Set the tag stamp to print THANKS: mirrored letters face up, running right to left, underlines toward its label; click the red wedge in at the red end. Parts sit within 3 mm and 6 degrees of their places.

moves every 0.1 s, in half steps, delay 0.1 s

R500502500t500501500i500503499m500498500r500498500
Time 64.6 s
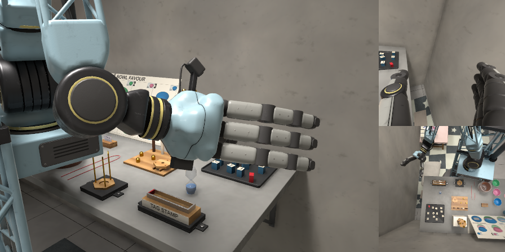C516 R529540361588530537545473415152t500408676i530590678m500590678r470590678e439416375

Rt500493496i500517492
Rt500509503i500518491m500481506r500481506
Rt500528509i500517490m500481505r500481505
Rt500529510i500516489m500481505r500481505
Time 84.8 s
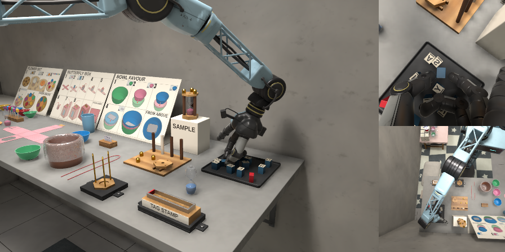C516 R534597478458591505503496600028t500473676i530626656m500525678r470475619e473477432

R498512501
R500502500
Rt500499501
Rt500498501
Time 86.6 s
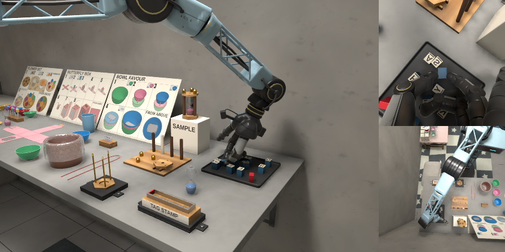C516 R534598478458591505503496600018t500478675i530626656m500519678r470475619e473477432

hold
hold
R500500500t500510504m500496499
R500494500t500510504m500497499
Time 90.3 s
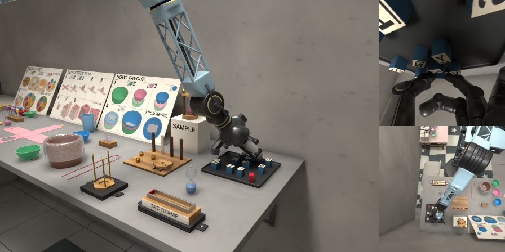C516 R556596486562572531457498590018t500475677i530626656m500516677r470475619e459448444

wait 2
Rt500495500m500506500
Rt500492500m500509499
Rt500489499m500508498
Rt500495499m500508500
Rt500502499m500503501
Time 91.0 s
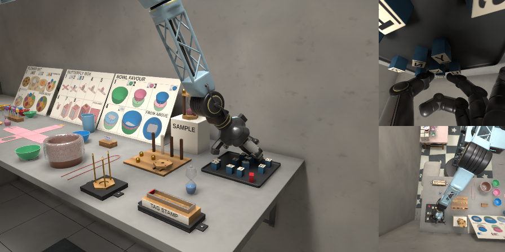C516 R556596486562572531457498590030t500469677i530626656m500522676r470475619e459448444

Rt500506499m500501502
Rt500506500m500499502
hold
Rt500503500
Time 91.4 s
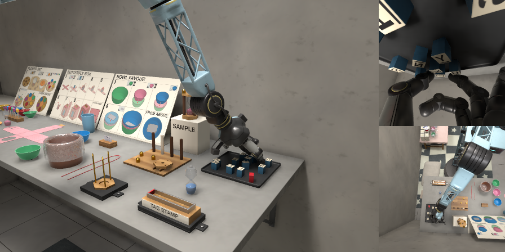C516 R556596486562572531457498590031t500471676i530626656m500525678r470475619e459448444

hold
hold
R499494503
R498486504
R498470504
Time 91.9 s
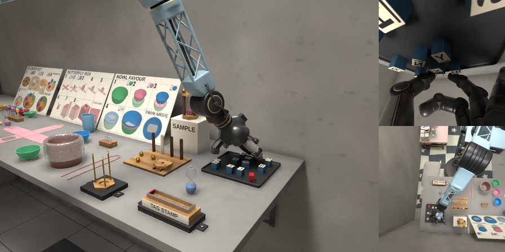C516 R556595486562572531457498590028t500473676i530626656m500525678r470475619e459448444

R498460501499500503500
R501458502494500513500
R504464502490500525500
R507472500487500535500
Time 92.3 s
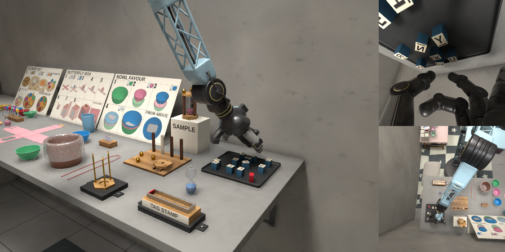C516 R556587487558576529457498590028t500473676i530626656m500525678r470475619e457441442

R509476499483500540500
R509480499482500542500
R508482502483500544500
R509486499483502544500
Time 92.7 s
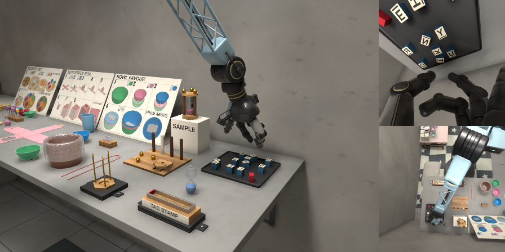C516 R557583486536591519458497591028t500473676i530626656m500525678r470475619e461439433

R509488499485502543500
R507492500484500541500
R507498500487500535500
R506504498491500527500
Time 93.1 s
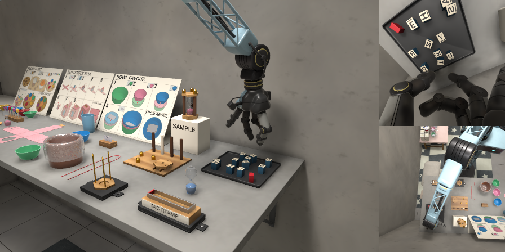C516 R558580486509599508459496591028t500473676i530626656m500525678r470475619e467449430

R502508499495502518500
R502508499
R500508500499500503500
hold
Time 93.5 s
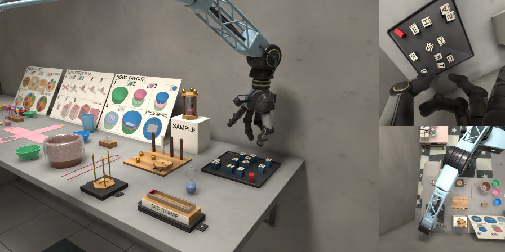C516 R558581485498600505461495592028t500473676i530626656m500525678r470475619e470460431

R500504500
hold
hold
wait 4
R500522500500496500500
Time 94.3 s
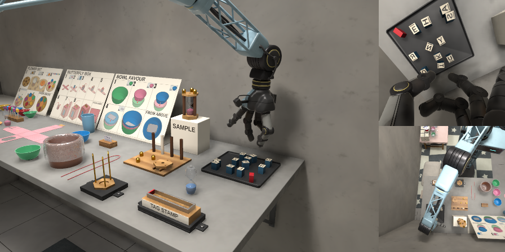C516 R558581485498600505460495592028t500473676i530626656m500525678r470475619e471461431

R500542500500492500500
R500554500498488501500
R503546501500486500500
R500538500500490500500
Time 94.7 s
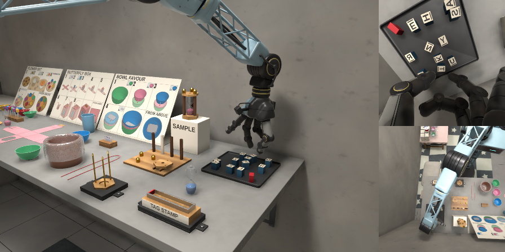C516 R558589486497600504455495589028t500473676i530626656m500525678r470475619e472466431

R502532499500494500500
R499528498
R497524499
R493514497
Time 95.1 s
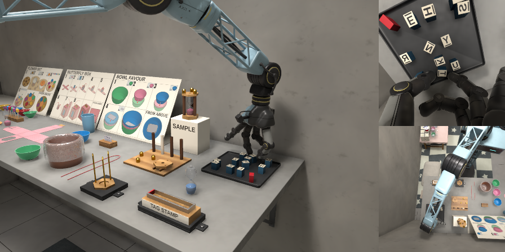C516 R558595485497600504451495587028t500473676i530626656m500525678r470475619e473472432

R493508497
R495502496
hold
hold
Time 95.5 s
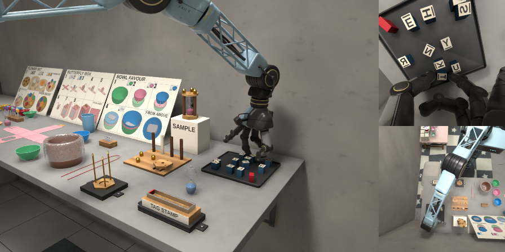C516 R557596485497600504451495587028t500473676i530626656m500525678r470475619e473471431

hold
Rt500506500m500494500
hold
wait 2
Rt500504499m500496500
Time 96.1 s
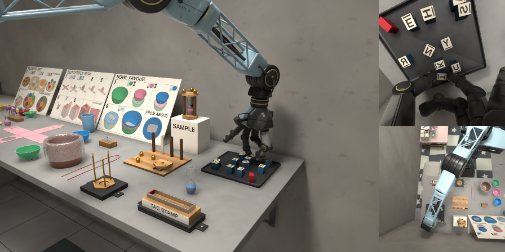C516 R557596485497600504451495587020t500477676i530626656m500520678r470475619e473471431

Rt500505499m500495499
Rt500506499m500493499
Rt500507498m500492498
Rt500507498m500491497
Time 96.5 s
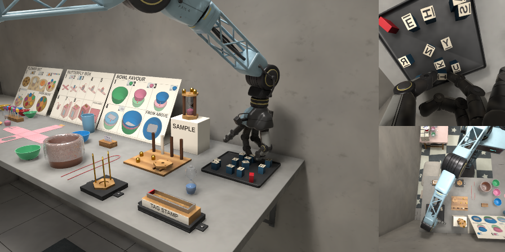C516 R557596485497600504451495587018t500479676i530626656m500520679r470475619e473471431

Rt500507497m500489495
hold
hold
R500490500
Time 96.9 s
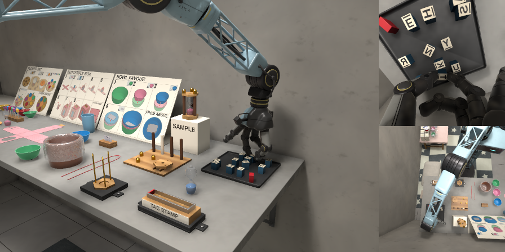C516 R557596485497600504451495587017t500480676i530626656m500520678r470475619e473471431

R499476498
R492452488
R484438472500502500500e485410484
R469440444500508500500
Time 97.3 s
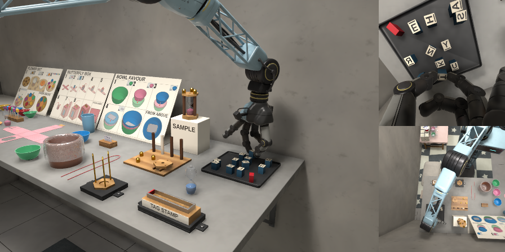C516 R556590483497600504451495587017t500480676i530626656m500520678r470475619e472466430

R451456420500514500500
R437474402501524502500
R432486394501534502500
R428494392501540502500
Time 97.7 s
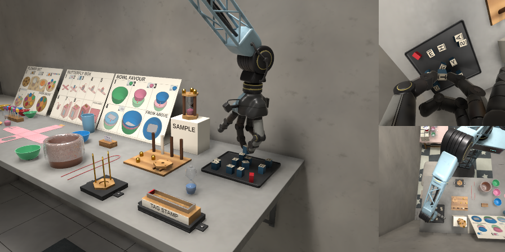C516 R546581467499600505463494593017t500480676i530626656m500520678r470475619e468444422

R426498393501540502500
R426498395499540503500
R426500395499542503500
R424498397501542502500
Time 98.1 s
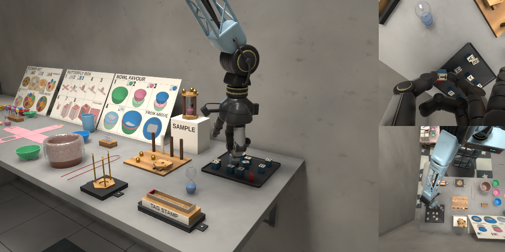C516 R531580445500600506491494599017t500480676i530626656m500520678r470475619e463427413

R423498398501542502500
R421496399501544502500e460436464
R423498402499544503500
R422498405501546502500
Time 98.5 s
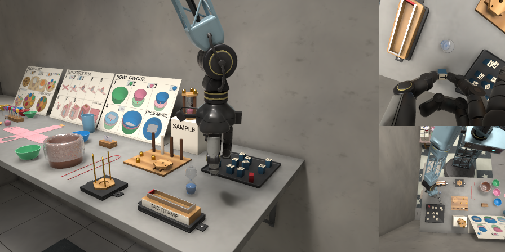C516 R515579424502600508522492597017t500480676i530626656m500520678r470475619e457415404

R423498402500546500500
R431502411500544500500
R444506427500538500500
R464514447499526503500
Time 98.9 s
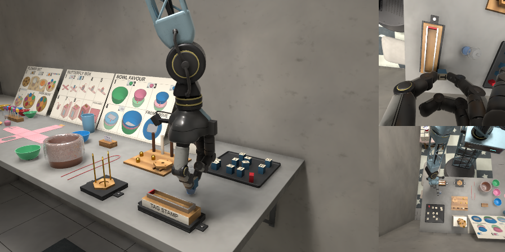C516 R501579405505600507551491585017t500480676i530626656m500520678r470475619e452407395

R481522462
R494522480
R499518491
hold
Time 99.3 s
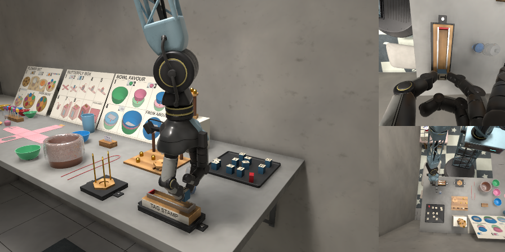C516 R497583398505600507558492581017t500480676i530626656m500520678r470475619e453407389

R503504501
R503502501
hold
hold
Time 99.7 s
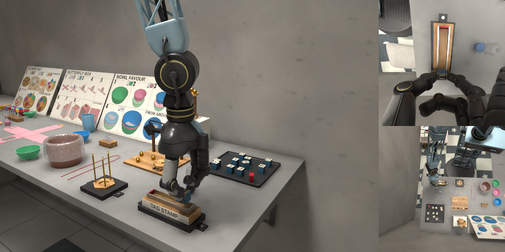C516 R497583398504600507558492581017t500480676i530626656m500520678r470475619e453408389

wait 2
R498504501
R496506505
R493506507
R491506508
R493508507498500501500
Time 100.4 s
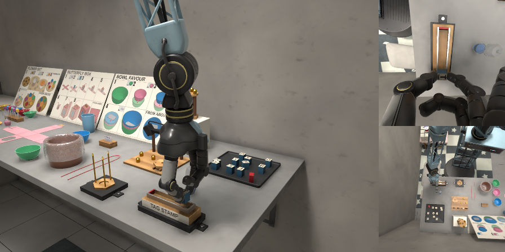C516 R497584399504600507558492581017t500480676i530626656m500520678r470475619e454408390

R498510504
R503512501
R503514498
R502514499
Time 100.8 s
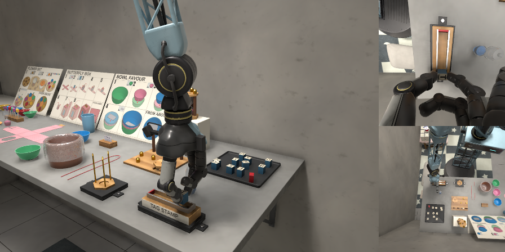C516 R496585400504600506558493581017t500480676i530626656m500520678r470475619e454409392

R500512500
R502510499t500499500m500497500
R502508499m500496500
R502508499t500499501m500495500
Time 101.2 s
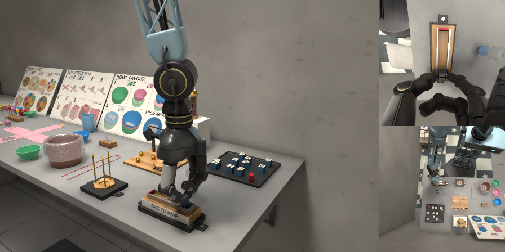C516 R496587400504600506558493581017t500479676i530626656m500520678r470475619e456411391

R502508499m500493499
Rt500502500m500492497
R499504498t500505499m500492496
hold
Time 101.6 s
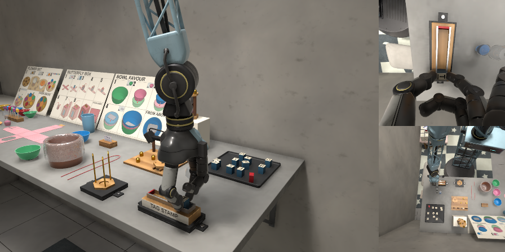C516 R497588400504600506558493581018t500477677i530626656m500519679r470475619e457412391

hold
Rt500494500m500507500
Rt500488499m500510500
Rt500485498m500509499
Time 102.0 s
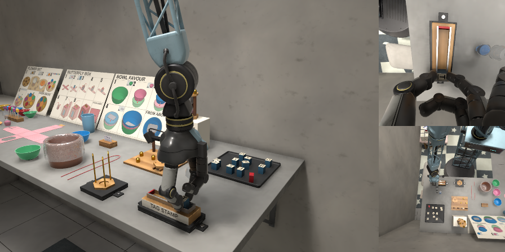C516 R497588399504600506558493581019t500477677i530626656m500519678r470475619e457412391

Rt500492499m500506500
Rt500501500m500500501
Rt500506501m500497501
Rt500507500
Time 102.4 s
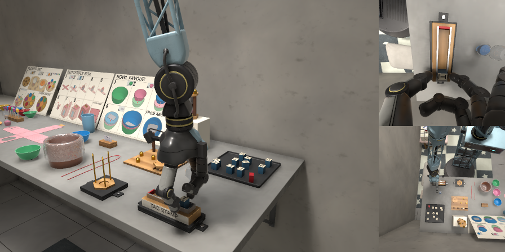C516 R497588399504600506558493581039t500466676i530626656m500528678r470475619e457412391

hold
hold
hold
R501496502
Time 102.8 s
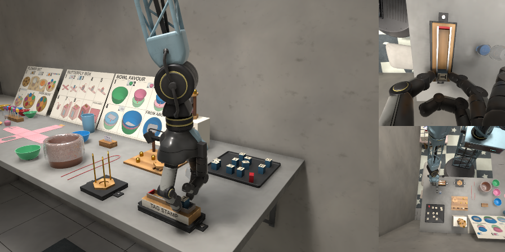C516 R497588399504600506558493581029t500472676i530626656m500525678r470475619e457412391

R501488502
R500472500
R502460503501500502500
R517458522505502508500
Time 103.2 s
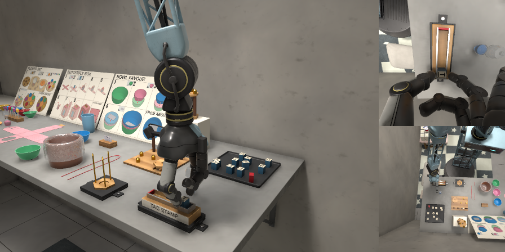C516 R497584399504600506558493581029t500473676i530626656m500525678r470475619e455410391

R536470546511504517500
R557484570514504522500
R571496588514504522500e526534522
R575502599513504520500e532546532
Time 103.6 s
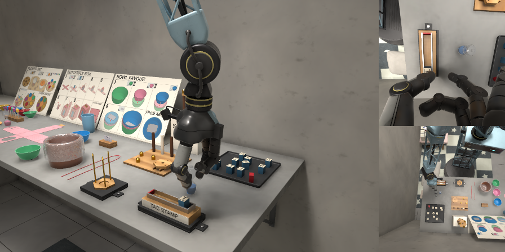C516 R505578410493599513561494579029t500473676i530626656m500525678r470475619e454409392

R577506602514504517500e536550529
R575506599512504516500e536554527
R575508599511504514500e536560527
R575512602512504511500e536566529
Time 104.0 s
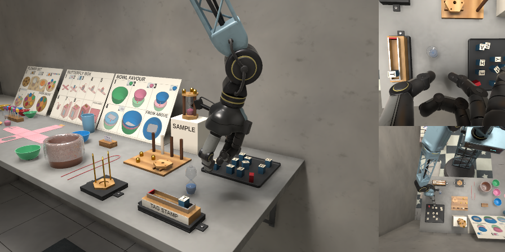C516 R520579431481596521564496577029t500473676i530626656m500525678r470475619e463421399

R574514600512504511500
R565514587511504510500
R555514574510504508500
R539514553508502505500
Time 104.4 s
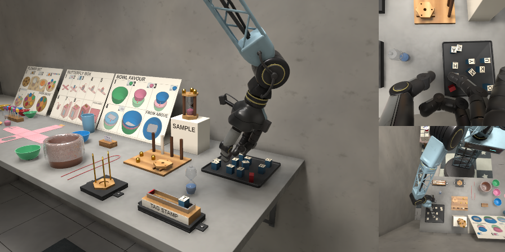C516 R533581450473592528566496575029t500473676i530626656m500525678r470475619e471438406

R525512536505502504500
R514510522
R508508512
R503506505502500499500
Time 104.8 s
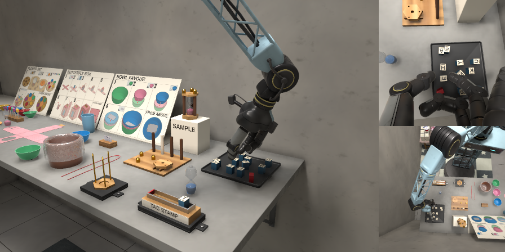C516 R538583457471591530567496575029t500473676i530626656m500525678r470475619e474447408

hold
hold
hold
R493512507
R485524517
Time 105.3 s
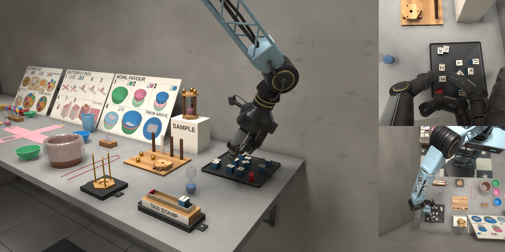C516 R538583458471591531566496575029t500473676i530626656m500525678r470475619e474448408

R481538522
R482542521
R487544513
R493540507
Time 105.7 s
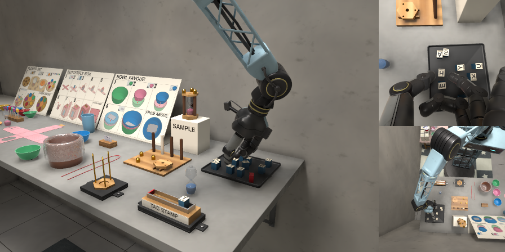C516 R535589461471591531566496575029t500473676i530626656m500525678r470475619e475451411

R498532504
R500524500
R500516500
R500508500
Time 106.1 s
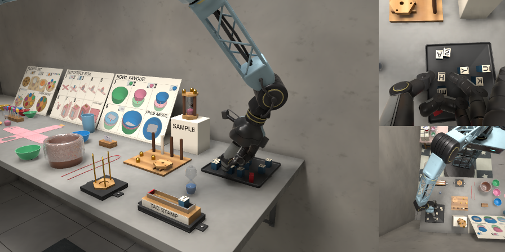C516 R534596462471590531566496575029t500473676i530626656m500525678r470475619e476455411

R500504500
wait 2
R500502500
hold
R500502500500498500500
hold
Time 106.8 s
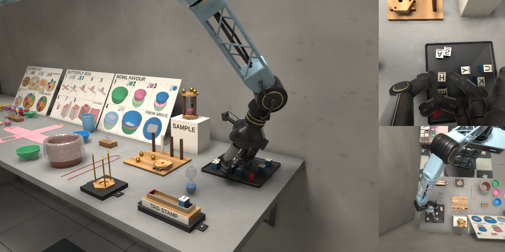C516 R534597462471591531566496575029t500473676i530626656m500525678r470475619e476456411

Rt500509500m500492500
hold
hold
hold
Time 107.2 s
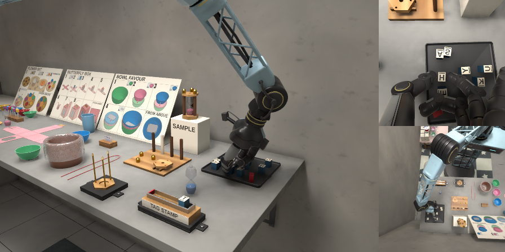C516 R534597462471591531566496575019t500478676i530626656m500520678r470475619e476456411

Rt500503500m500497499
Rt500504500m500495499
Rt500505499m500493498
Rt500505499m500491497
Rt500505498m500490496
Rm500488495
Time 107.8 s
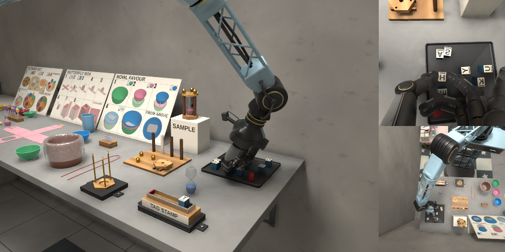C516 R534597462471591531566496575014t500481676i530626656m500518679r470475619e476456411

hold
hold
R498496501
R497492499500496500500
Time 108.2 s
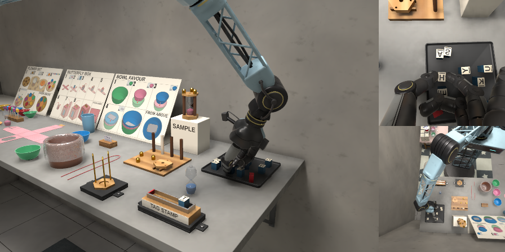C516 R534597462471591531566496575013t500481676i530626656m500517678r470475619e476456411

R493488500500484500500
R488492500500472500500
R481496500500460500500
R478502500500456500500
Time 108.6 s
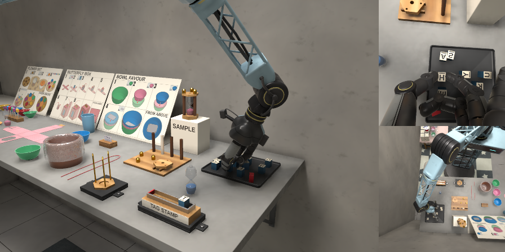C516 R532594462467591527555495583013t500481676i530626656m500517678r470475619e476455412

R481504500500460500500
R484508501500468500500
R488510500498478501500
R493512500498488501500
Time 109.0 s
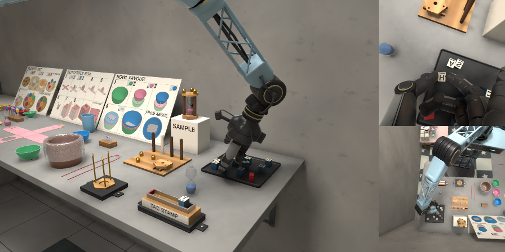C516 R528595462462591518531495595013t500481676i530626656m500517678r470475619e476457415

R497510499
R499508498
Rt500501499m500499500
hold
